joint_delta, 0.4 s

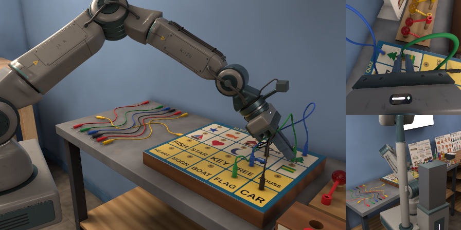R joints -9 53 -52 89 44 19 3, 667 -354 892, 38 -56 -74, -84 -55 -1, 10. Torso joints 438. Base. Camera 96 -759 1222, 48 81 -34, 86 -51 0

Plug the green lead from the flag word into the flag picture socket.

R495510510516507456500490 B500500500
